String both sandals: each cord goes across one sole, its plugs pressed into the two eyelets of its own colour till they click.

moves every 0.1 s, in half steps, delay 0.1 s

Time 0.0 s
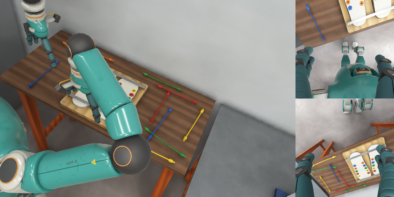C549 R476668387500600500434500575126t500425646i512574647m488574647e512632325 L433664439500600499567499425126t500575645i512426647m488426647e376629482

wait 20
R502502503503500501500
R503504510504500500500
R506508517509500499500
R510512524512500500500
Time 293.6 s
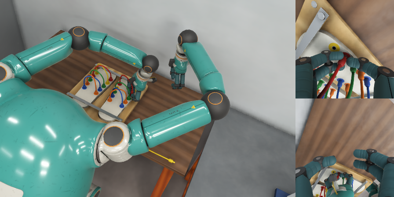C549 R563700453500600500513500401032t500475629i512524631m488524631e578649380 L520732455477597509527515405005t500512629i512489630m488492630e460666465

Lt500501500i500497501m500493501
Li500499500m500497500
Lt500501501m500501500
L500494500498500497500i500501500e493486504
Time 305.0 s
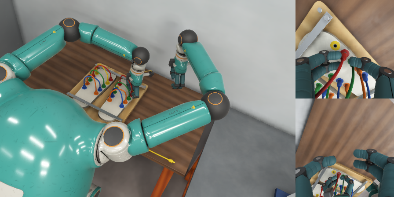C549 R563700453500600500513500401032t500475629i512524631m488524631e578649380 L520727455498600501529502404012t500516630i512486631m488487631e449664474

hold
hold
hold
L498500504511500503500t500495500i500505500m500505500
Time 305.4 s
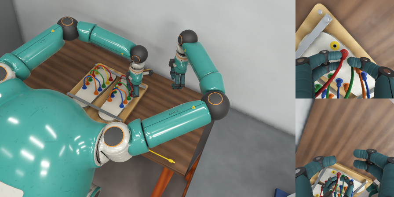C549 R563700453500600500513500401032t500475629i512524631m488524631e578649380 L520727455500600500529500404011t500515630i512486631m488487631e449664475

L497498507520500506500
L498498504515500505500i500505500m500505500
Lt500496500i500505500m500505500
Lt500496500i500505500m500505500
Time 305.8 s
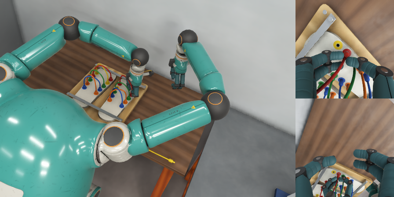C549 R563700453500600500513500401032t500475629i512524631m488524631e578649380 L520727456497599510529510405002t500510630i512491631m488491631e451661473

Lt500496500i500505500m500505500
L500508500t500495500i500505500m500506500
L502516499i500505500e503502498
L501522495t500496500
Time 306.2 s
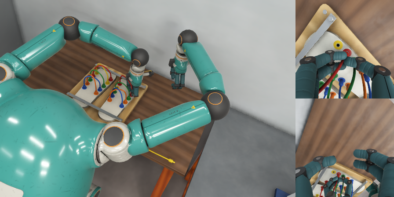C549 R563700453500600500513500401032t500475629i512524631m488524631e578649380 L520727456497599510529510405000t500506630i512496631m488496631e451662473

L502530492t500499501i500501499m500502499
L500540493t500500499i500503498m500504498
L501544497t500498499i500505497m500506497
L498534501t500496499i500506497m500507497
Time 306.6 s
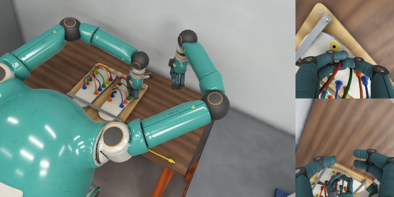C549 R563700453500600500513500401032t500475629i512524631m488524631e578649380 L521730454497599510529510405000t500503627i512497630m488497630e452662472

L498532501
hold
Lt500497501
L499528503m500505499
L499516503t500503503i500498501m500499501
L499502503498500501500t500514505i500487502m500487502
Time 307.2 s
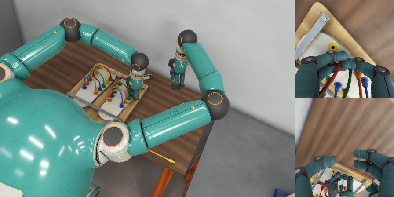C549 R563700453500600500513500401032t500475629i512524631m488524631e578649380 L521730454498599510529511405000t500503625i512498628m488498629e452663472

L499492505489500497500t500521506i500483502m500483502
L497484507480500494500t500521505i500481502m500484501
L497482507484500496500t500511502m500487501
L502488503
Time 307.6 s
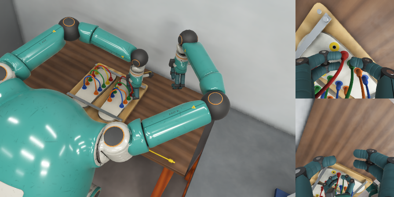C549 R563700453500600500513500401032t500475629i512524631m488524631e578649380 L521728455500600503529503404020t500521630i512483630m488484630e449663474

L527488507t500501500i500497500
L549478512t500500499m500498500
L556450515
L549422515
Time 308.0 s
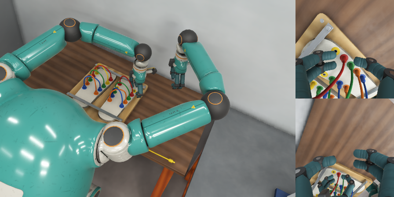C549 R563700453500600500513500401032t500475629i512524631m488524631e578649380 L526725457500600500529500404031t500526630i512476631m488477631e453663472

L530412507
L514418503
L503434501
L500452500
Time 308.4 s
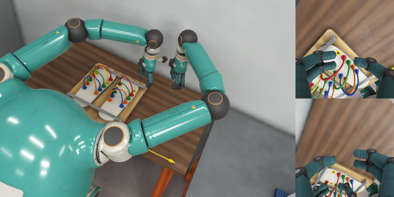C549 R563700453500600500513500401032t500475629i512524631m488524631e578649380 L533707459500600499529499404032t500525630i512476631m488477631e459656464

L500474500
hold
hold
hold
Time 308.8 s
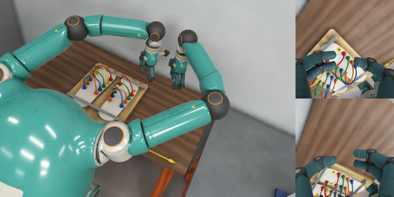C549 R563700453500600500513500401032t500475629i512524631m488524631e578649380 L533700458500600500529500404032t500525630i512476631m488477631e459652462

B497503500
B491508500
B484514500
L495498499 B483515500
B489510500
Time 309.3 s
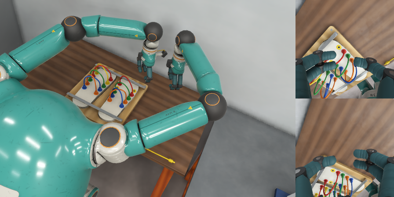C549 R559701451499600500513500401032t500475629i512524631m488524631e574649378 L529701457500600500529500404032t500525630i512476631m488477631e455653460

hold
hold
R505504501500500500500
hold
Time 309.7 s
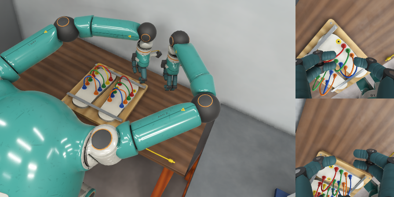C549 R555701450500600500513500401032t500475629i512524631m488524631e570649377 L525701456500600500529500404032t500525630i512476631m488477631e451653459

hold
hold
hold
hold
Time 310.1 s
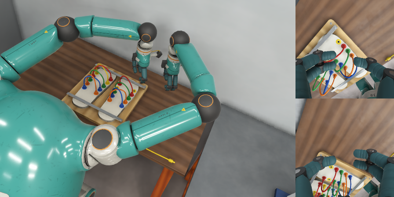C549 R555700450500600500513500401032t500475629i512524631m488524631e570649377 L525701456500600500529500404032t500525630i512476631m488477631e451653459

R500500496
R502508473500504500500
R504518444500508500500
R508526416500512500500
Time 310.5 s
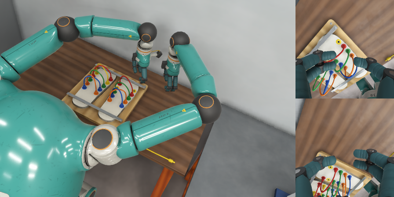C549 R555701448500600500512500401032t500475629i512524631m488524631e571649375 L525701456500600500529500404032t500525630i512476631m488477631e451653459

R507530400500514500500
R508532390500514500500
R509534387500514500500
R507534388498516501500
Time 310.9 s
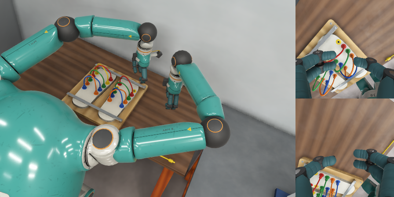C549 R557708427501600501503501400032t500475629i512524631m488524631e575652354 L525701456500600500529500404032t500525630i512476631m488477631e451653459

R507534388498516501500
R509534387498516501500
R508532390498516501500e464528382
R507534391500514500500e451532385
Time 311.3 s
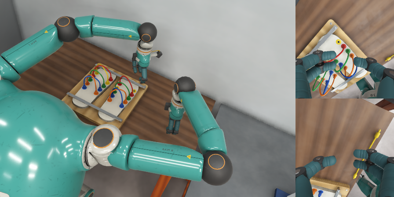C549 R559715402500600500490500400032t500475629i512524631m488524631e571657328 L525701456500600500529500404032t500525630i512476631m488477631e451653459

R507536395500514500500e442530392
R506542413498512501500e446524414
R504548437498508501500e457514440
R503548466498504501500
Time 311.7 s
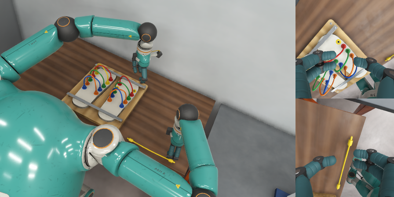C549 R561724380500600501480501402032t500475629i512524631m488524631e560664305 L525700455500600500529500404032t500525630i512476631m488477631e451653459

R500542488
R499524498
R501508502
hold
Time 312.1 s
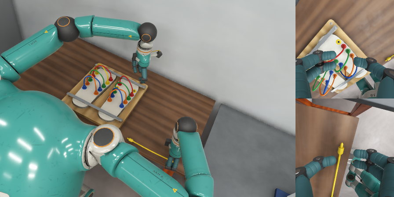C549 R562732375500600500478500402032t500475629i512524631m488524631e557664301 L525701456500600500529500404032t500525630i512476631m488477631e451653459

hold
hold
hold
R511514503500498500500t500505500i500495500m500495500
R520530506500496500500
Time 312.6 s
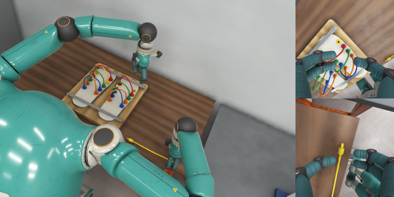C549 R562733376500600500478500402031t500475629i512524631m488524631e557664302 L525701456500600500529500404032t500525630i512476631m488477631e451653459

R516532507t500505500i500495500m500495500
R504524502i500495500m500495500
R500514500i500495500m500495500
Rt500502500i500495500m500495500
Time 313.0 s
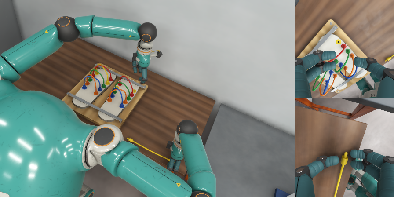C549 R565739377500600500480500402020t500481629i512517631m488517631e559663304 L525701456500600500529500404032t500525630i512476631m488477631e451653459

Rt500503500i500495500m500495500
Rt500504500i500495500m500495500
Rt500504500i500495500m500495500
Rt500504500i500495500m500495500
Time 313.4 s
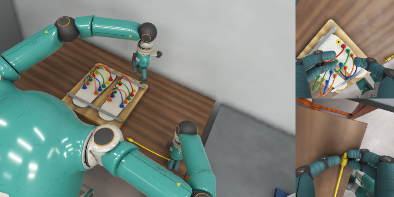C549 R565739377500600500480500402010t500484629i512512631m488512631e559662304 L525701456500600500529500404032t500525630i512476631m488477631e451653459

Rt500501500i500497500m500495500
Rt500500499i500499499m500499499
Rt500503498i500497498m500498498
Rt500506496i500496497m500497497
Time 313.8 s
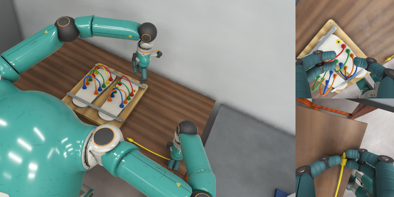C549 R564739377500600500480500402008t500485630i512510631m488509631e559662304 L525701456500600500529500404032t500525630i512476631m488477631e451653459

Rt500507496i500495497m500496497
Rt500507497m500495498
Ri500495498
hold
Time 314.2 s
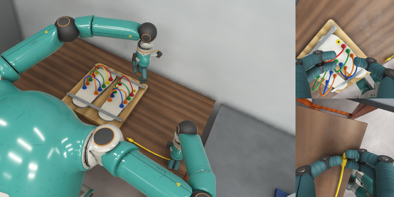C549 R564739377500600500480500402005t500487629i512509630m488509630e559662304 L525701456500600500529500404032t500525630i512476631m488477631e451653459

hold
R499472503e497506495 L488500512503478501500t500505500i500495500m500494500
R500442507e497508495 L474500523505454501500
R497418523e509504511 L466498530505442501500
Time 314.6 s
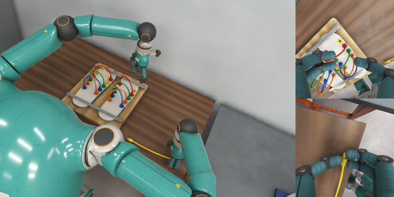C549 R564735377500600500480500402005t500487629i512509631m488509631e559663304 L523701457499600501539501408036t500528630i512474631m488474631e450652460

R493402539e524496532 L466498532507438500500i500498500
R490398553500504500500e535490551 L466500532507438500500
R491398562499508498500e542482570 L464500533509438499500
R492402568497512499500 L463498532508436498500
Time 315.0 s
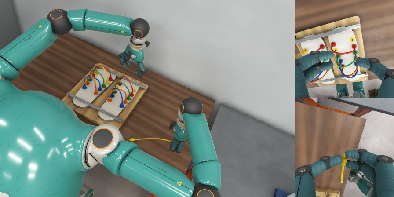C549 R563714386500600500478500402005t500487629i512509631m488509631e563663309 L515700464497600505576505436042t500530630i512471631m488471631e444650465

R491406571497514499500 L465498531508436498500
R491408573496516498500 L466498532508438498500
R489408574496518498500 L467498531510440497500
R485410577496520498500 L472498526508448498500
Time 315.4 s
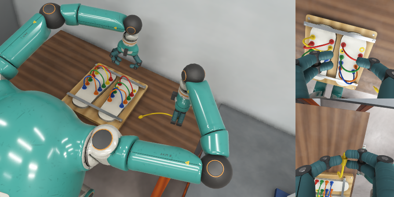C549 R560690403501600498466498406005t500487629i512509631m488509631e573654335 L507700472495599511598506484042t500530630i512471631m488471631e435646470

R477412574496522498500 L478500518505460497500
R457422572497526495500e494452602 L487500510503478498500
R435436570497530495500
R415452561496534493500 L500500500
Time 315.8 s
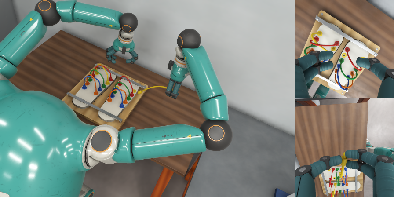C549 R553674417502600495451497413005t500487629i512509631m488509631e573647352 L504700475495599513600505503042t500530630i512471631m488471631e432645471

R402470554496536493500
R396484549496538493500e462456581
R399498542497536495500
R415516533497530495500
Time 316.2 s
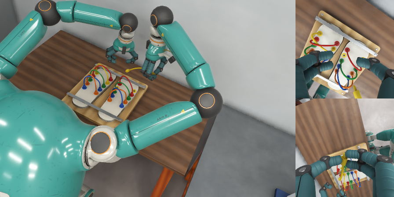C549 R531668428505599490429496430005t500487629i512509631m488509631e566637372 L504700475494599513600505503042t500530630i512471631m488471631e432645471

R433528524498524497500m500494497
R452528517501516497500
R468522510501510497500
R483512503500506500500
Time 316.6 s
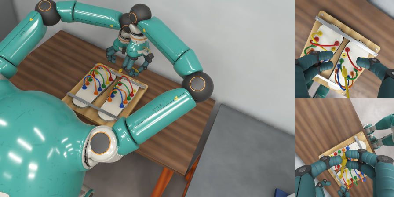C549 R517674433506599488419498442005t500487629i512509631m488509631e560633383 L504700475494599513600505503042t500530630i512471631m488471631e432645471

hold
hold
hold
hold
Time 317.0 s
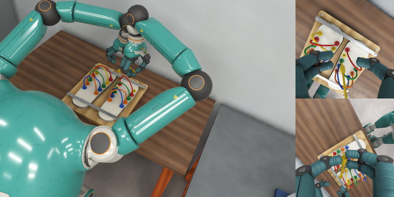C549 R516674433506599487418497443005t500487629i512509631m488509631e559633385 L504700475494599513600505503042t500530630i512471631m488471631e432645471

hold
hold
L500506488501500502500t500493500i500505500m500505500
L500514477503498501500
L500516469503498501500i500505500m500505500
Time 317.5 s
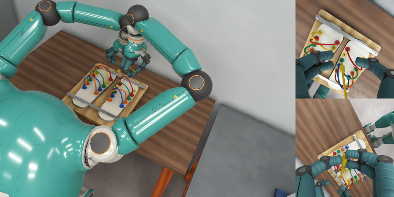C549 R516674433505599487418497443005t500487629i512509631m488509631e559633385 L504701472494599514600506503034t500526630i512474631m488474631e433646471

L499518471504498502500i500505500m500505500
L499518475t500499500i500505500m500505500
L499516479t500499500i500505500m500505500
L498514485t500497500i500505500m500505500
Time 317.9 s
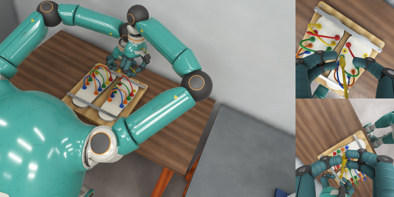C549 R516674433505599487418497443005t500487629i512509631m488509631e559633385 L504705467493599515600507504027t500523630i512479631m488479631e434646470

L499510491t500497500i500505500m500505500
L500504496t500496500i500505500m500505500
L501502497t500496500i500505500m500505500
Lt500496500i500505500m500505500
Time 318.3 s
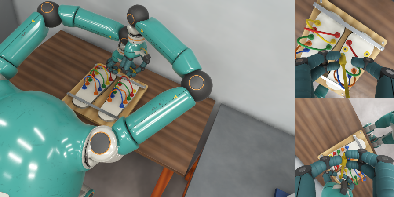C549 R516674433505599487418497443005t500487629i512509631m488509631e559633385 L503706465493599515600507504017t500520630i512485631m488485631e434646470

Lt500496500i500505500m500505500
Lt500496500i500505500m500505500
Lt500496500i500505500m500505500
Lt500495500i500505500m500505500
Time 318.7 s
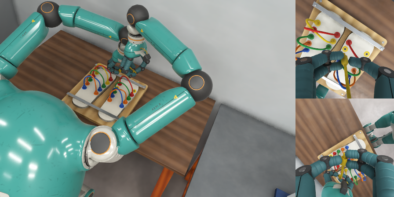C549 R516674433505599487418497443005t500487629i512509631m488509631e559633385 L504706465493599515600507504006t500514630i512491631m488491631e434646470

Lt500500499i500501499m500501499
Lt500498497i500502498m500502498
Lt500495496i500504496m500503497
Lt500493496i500505497m500504498
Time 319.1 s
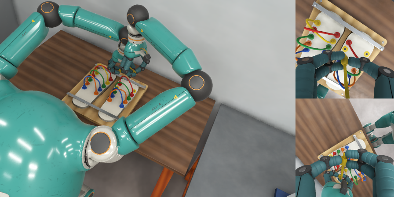C549 R516674433505599487418497443005t500487629i512509631m488509631e559633385 L504706465493599515600507504004t500514629i512492631m488493630e434646470

hold
Li500506497m500505498
L503498501t500496499i500506498m500504499
Lt500497499i500505498m500503499
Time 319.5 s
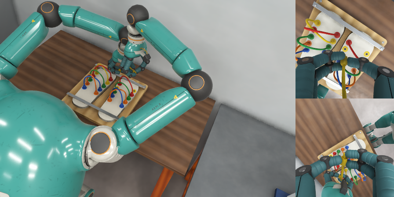C549 R516674433505599487418497443005t500487629i512509631m488509631e559633385 L504706465493599515600507504001t500512628i512493630m488494630e434646470

L500500500
hold
Rm500494496
R499510503 L500502500498512501500
R494526506505502501500 L497504499489532502500
